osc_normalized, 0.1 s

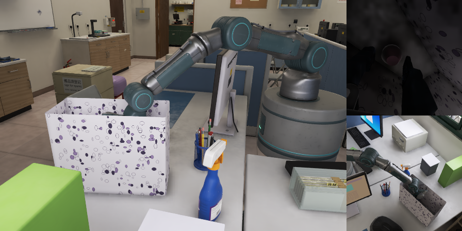R 632 519 61, 23 11 -97, 66 71 24, 66. Camera 272 1189 543, 25 -89 -37, -96 -27 1

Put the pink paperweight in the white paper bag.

[-0.017, -0.006, 0.125, 0.014, -0.009, -0.012, -0.46]
